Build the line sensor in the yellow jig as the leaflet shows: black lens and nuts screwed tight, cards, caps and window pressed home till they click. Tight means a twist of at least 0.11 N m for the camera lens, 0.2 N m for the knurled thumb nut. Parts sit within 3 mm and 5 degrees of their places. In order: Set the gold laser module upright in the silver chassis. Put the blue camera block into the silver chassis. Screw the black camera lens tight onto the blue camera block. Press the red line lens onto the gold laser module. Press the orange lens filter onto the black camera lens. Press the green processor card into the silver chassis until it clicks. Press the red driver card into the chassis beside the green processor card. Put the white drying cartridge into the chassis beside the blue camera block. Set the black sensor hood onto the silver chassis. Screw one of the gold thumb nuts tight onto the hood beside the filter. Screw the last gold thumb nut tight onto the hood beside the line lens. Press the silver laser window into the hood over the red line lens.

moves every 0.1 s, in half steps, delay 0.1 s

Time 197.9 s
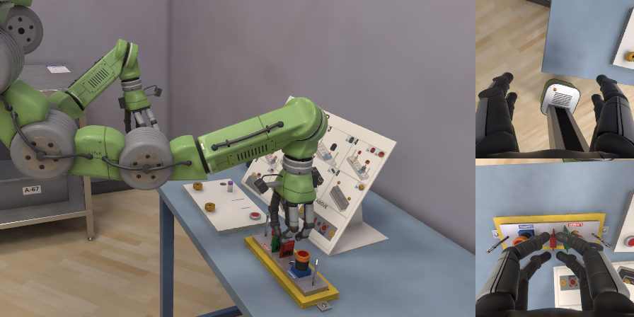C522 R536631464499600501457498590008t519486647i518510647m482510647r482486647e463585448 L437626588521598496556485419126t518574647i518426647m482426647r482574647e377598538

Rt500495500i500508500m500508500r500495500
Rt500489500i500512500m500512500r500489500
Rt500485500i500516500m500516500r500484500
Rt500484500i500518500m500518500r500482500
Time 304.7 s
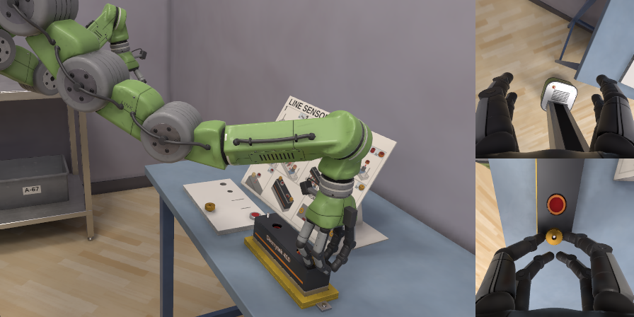C522 R550629436500600500585500552031t517476646i518522647m482511646r482489646e475573453 L421605623521598500569485430126t518574647i518426647m482426647r482574647e371577563

Rt501497500i500503500r500487500
Rt500502500m500506500
R497488502
R497476502
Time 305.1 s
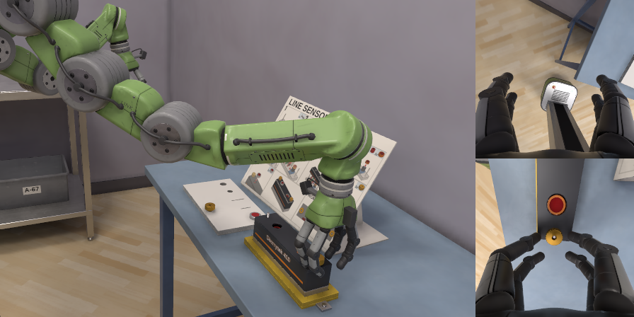C522 R550629436500600500585500552040t518472646i518528647m482526646r482474646e475573453 L421605623521598500569485430126t518574647i518426647m482426647r482574647e371577563

R498470501
R496472500
R497480499
hold
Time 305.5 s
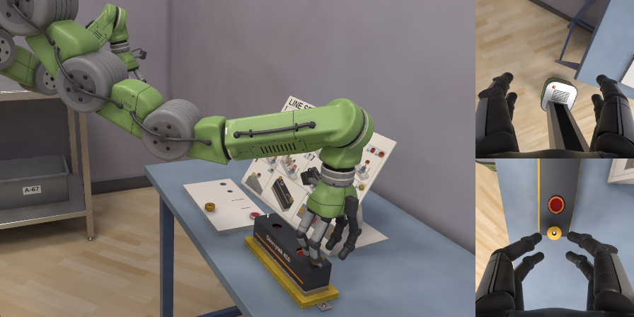C522 R550624436500600500585500552039t518473646i518527647m482526646r482473646e475572453 L421605623521598500569485430126t518574647i518426647m482426647r482574647e371577563

hold
hold
hold
R492490509500492500500t500499500i500501500m500502500r500499500
R484482521500480500500
